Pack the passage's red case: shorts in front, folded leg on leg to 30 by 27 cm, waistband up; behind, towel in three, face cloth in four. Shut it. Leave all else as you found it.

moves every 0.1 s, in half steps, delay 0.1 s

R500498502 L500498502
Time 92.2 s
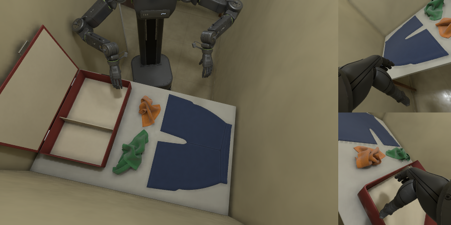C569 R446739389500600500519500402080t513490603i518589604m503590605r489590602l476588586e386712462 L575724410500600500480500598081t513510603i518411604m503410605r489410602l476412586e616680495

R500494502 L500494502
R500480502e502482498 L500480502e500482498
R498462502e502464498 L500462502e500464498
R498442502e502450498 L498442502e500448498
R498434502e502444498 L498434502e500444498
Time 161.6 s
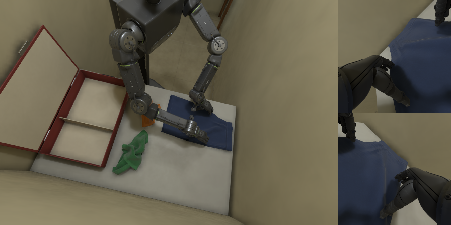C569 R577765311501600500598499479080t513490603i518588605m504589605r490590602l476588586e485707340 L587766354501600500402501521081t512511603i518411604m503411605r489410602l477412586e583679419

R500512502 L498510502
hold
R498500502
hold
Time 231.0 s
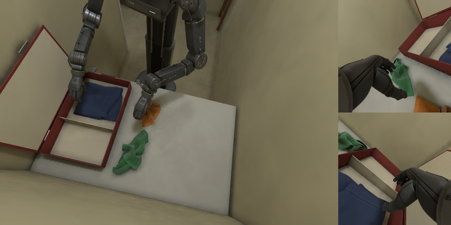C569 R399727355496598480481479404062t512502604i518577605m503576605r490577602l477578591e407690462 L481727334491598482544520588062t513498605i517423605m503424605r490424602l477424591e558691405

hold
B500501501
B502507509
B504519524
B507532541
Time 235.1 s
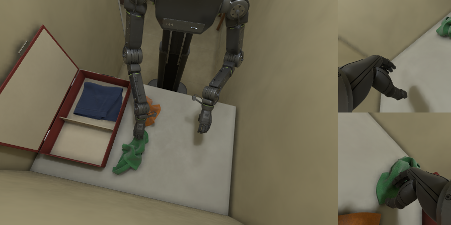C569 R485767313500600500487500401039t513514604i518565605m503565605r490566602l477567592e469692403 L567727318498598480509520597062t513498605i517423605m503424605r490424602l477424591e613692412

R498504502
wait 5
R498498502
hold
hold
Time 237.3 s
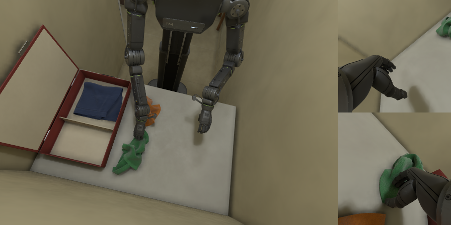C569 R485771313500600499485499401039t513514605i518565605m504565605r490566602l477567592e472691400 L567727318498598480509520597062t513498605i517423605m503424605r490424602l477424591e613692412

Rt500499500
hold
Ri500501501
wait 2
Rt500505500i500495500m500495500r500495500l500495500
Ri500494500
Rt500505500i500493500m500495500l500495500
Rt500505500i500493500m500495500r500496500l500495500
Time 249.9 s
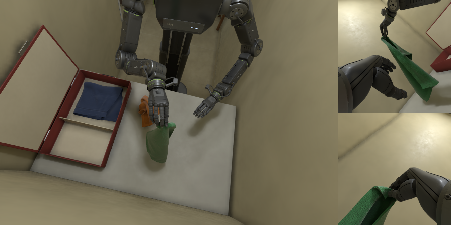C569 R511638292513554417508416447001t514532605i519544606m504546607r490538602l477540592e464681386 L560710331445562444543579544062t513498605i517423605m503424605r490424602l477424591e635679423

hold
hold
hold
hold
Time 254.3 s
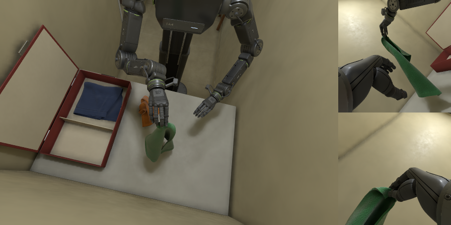C569 R511638292513554417508416447001t514532605i519544606m504546607r490538602l477540592e464681386 L560710331445562444543579544062t513498605i517423605m503424605r490424602l477424591e635679423

hold
hold
hold
hold
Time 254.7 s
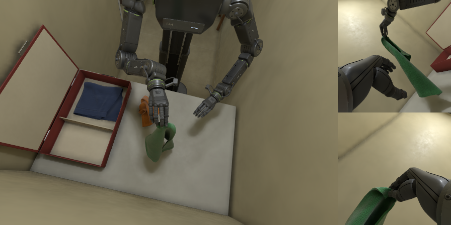C569 R511638292513554417508416447001t514532605i519544606m504546607r490538602l477540592e464681386 L560710331445562444543579544062t513498605i517423605m503424605r490424602l477424591e635679423

hold
hold
hold
hold
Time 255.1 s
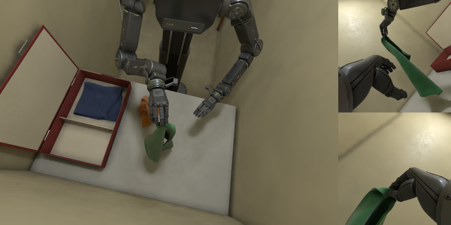C569 R511638292513554417508416447001t514532605i519544606m504546607r490538602l477540592e464681386 L560710331445562444543579544062t513498605i517423605m503424605r490424602l477424591e635679423

hold
hold
hold
hold
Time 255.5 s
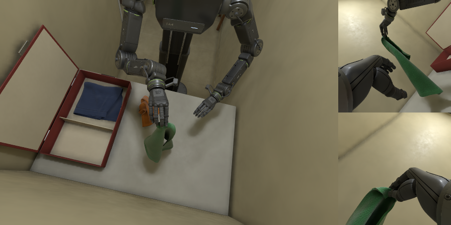C569 R511638292513554417508416447001t514532605i519544606m504546607r490538602l477540592e464681386 L560710331445562444543579544062t513498605i517423605m503424605r490424602l477424591e635679423

hold
hold
hold
hold
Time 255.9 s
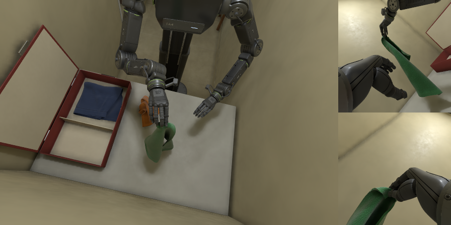C569 R511638292513554417508416447001t514532605i519544606m504546607r490538602l477540592e464681386 L560710331445562444543579544062t513498605i517423605m503424605r490424602l477424591e635679423

hold
hold
hold
hold
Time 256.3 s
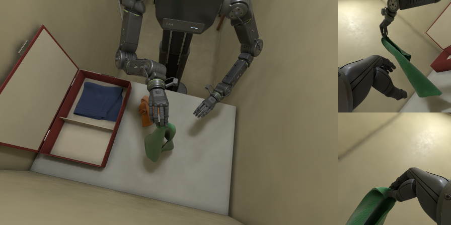C569 R511638292513554417508416447001t514532605i519544606m504546607r490538602l477540592e464681386 L560710331445562444543579544062t513498605i517423605m503424605r490424602l477424591e635679423

hold
hold
L494498499503500504500t500497500i500503500m500504500r500504500l500504501
L489496498506498509500t500496500i500504500m500505500r500505500
L487494496509496513500i500504500m500505500r500505500
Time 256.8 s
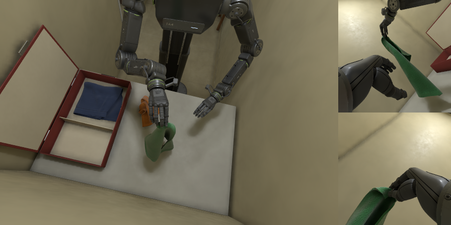C569 R511638292513554417508416447001t514532605i519544606m504546607r490538602l477540592e464681386 L560710331444561444542579544059t513497605i517425605m503426605r490426602l477426591e635679423

L485494495511496514500t500496500i501504500m500503500
L485494495511496516500t500496500i501504500m500502500
L482494493513496516500i500502500
L482494493514496518500t500488499i500506500m500504500
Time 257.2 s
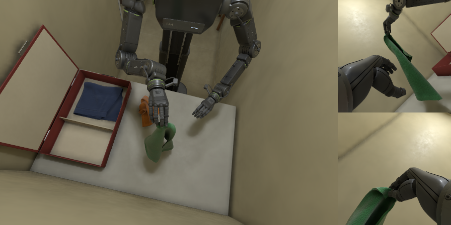C569 R511638292513554417508416447001t514532605i519544606m504546607r490538602l477540592e464681386 L558709330441560446536579549051t513493605i518429605m503430605r490429602l477428592e633681423

L480494492514494520500t500499500i500501500m500501500
L480492492514494522500i500499500m500499500
L478492492516494521500m500498500
L478492492516494521500
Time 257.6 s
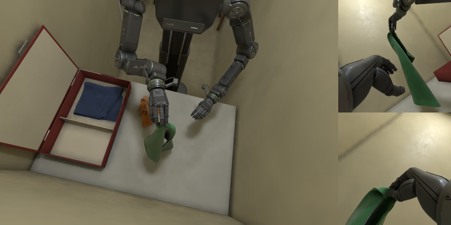C569 R511638292513554417508416447001t514532605i519544606m504546607r490538602l477540592e464681386 L555708328436558449526578557045t513489605i518432605m503431605r490429602l477428592e630683422

L478492492517494523500
L476492490517494523500
L476492490517494525500
L475492488519494525500
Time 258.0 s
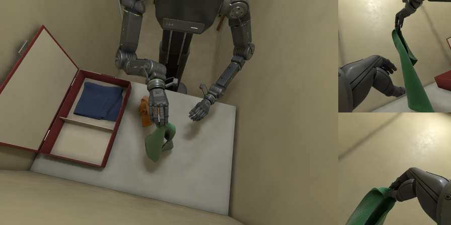C569 R511638292513554417508416447001t514532605i519544606m504546607r490538602l477540592e464681386 L551707326430554453513574566048t513491605i518430605m503430605r490429602l477428592e626686421

L475492488519494525500
L473492489519492525500
L474492491519492527500
L474492491519492527500
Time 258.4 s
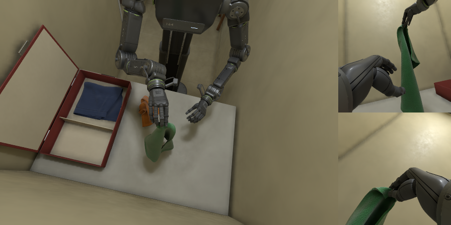C569 R511638292513554417508416447001t514532605i519544606m504546607r490538602l477540592e464681386 L546706324424548456500568574048t513491605i518430605m503430605r490429602l477428592e622689421

L474492491519494527500
L473492489519494527500
L473492489519492527500
L473492489519492527500
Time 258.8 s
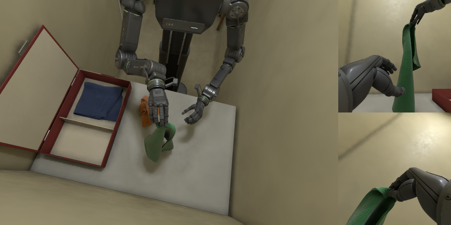C569 R511638292513554417508416447001t514532605i519545606m504546607r490538602l477540592e464681386 L542704322419541458488558580048t513491605i518430605m503430605r490429602l477428592e616692421

L473492489519492527500
L472494491519494527500
L474494491519494527500
L474494491519494525500
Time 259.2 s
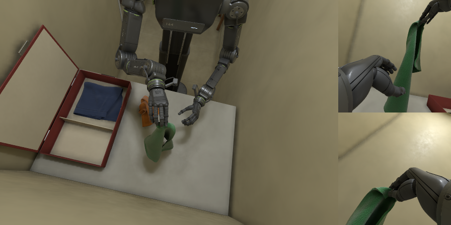C569 R511638292513554417508416447001t514532605i519545606m504546607r490538602l477540592e464681386 L538703321416534459478548585048t513491605i518430605m503430605r490429602l477428592e609694422

L476492490519492525500
L476492490519492525500
L476492492519494525500
R499498504 L476494492517494523500
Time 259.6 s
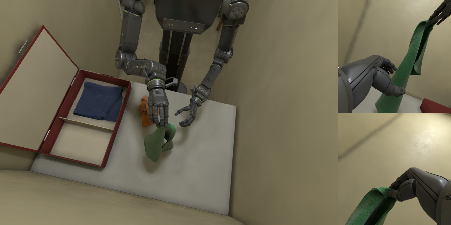C569 R511638292513554417508416447001t514532605i519545606m504546607r490538602l477540592e464681386 L534702318413526459467532589048t513491605i518430605m503430605r490429602l477428592e601697422

L478494492516494521500
L478494492516494521500
L480494492516494519500
L480494494514494520500
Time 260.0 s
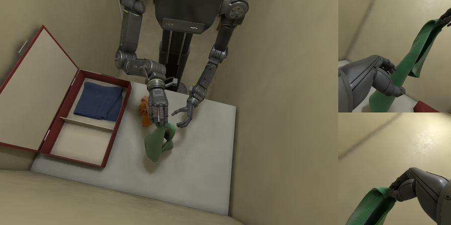C569 R511638292513554417507416447001t514532605i519545606m504546607r490538602l477540592e464681386 L530701317411519458462521590048t513491605i518430605m503430605r490429602l477428592e593698423

L481494496514494518500
L483494495512496518500
L485494495511496516500
L485496495511496514500
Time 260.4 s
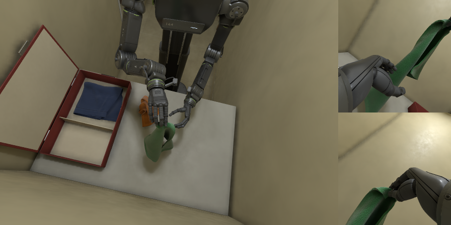C569 R511638292513554417507416447001t514532605i519545606m504546607r490538602l477540592e464681386 L527700316411513457457508590048t513491605i518430605m503430605r490429602l477428592e586699424

L487496496510496512500
L491496498508498509500
hold
hold
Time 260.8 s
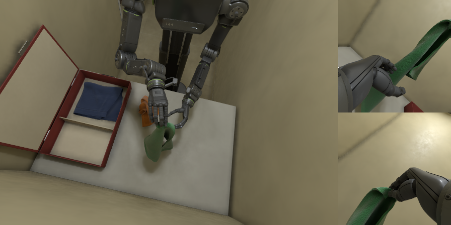C569 R511638292513554417507416447001t514532605i519545606m504546607r490538602l477540592e464681386 L525700315411509456456500590048t513491605i518430605m503430605r490429602l477428592e581698424

L500498502
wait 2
L496498503
L479494506502508500500e508500486
L447488510507520497500e518498466
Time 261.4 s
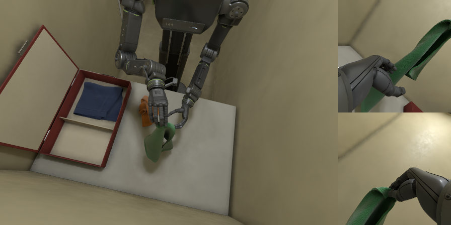C569 R511638292513554417507416447001t514532605i519545606m504546607r490538602l477540592e464681386 L524699314411509456456500590048t513491605i518430605m503430605r490429602l477428592e580698424

L416486518514530489500e532496443
L397492528523536481500e544492422
L401504535529530470500e557484404
L427520532531516460500e567476392
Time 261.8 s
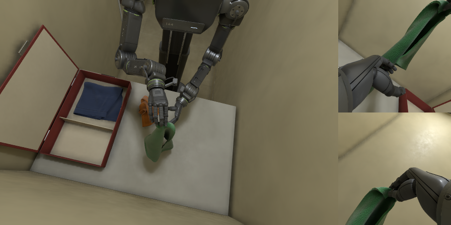C569 R511638292513554417507416447001t514532605i519545606m504546607r490538602l477540592e464681386 L513698317406515469468495595048t513491605i518430605m503430605r490429602l477428592e583698418

L466532523526496454500e574464386
L509532506516476456500e574456388
L543522492501462463500e572450399
L562508484489458476500e563450415
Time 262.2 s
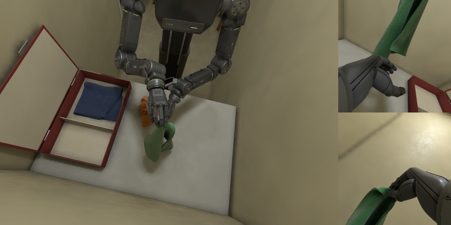C569 R511638292513554417507416447001t514532605i519545606m504546607r490538602l477540592e464681386 L505704321413543474466488593048t513491605i518430605m503430605r490429602l477428592e594694401

L562496482483462485500e550456433
L548490487484472493500e534468455
Le518482474
L512496498
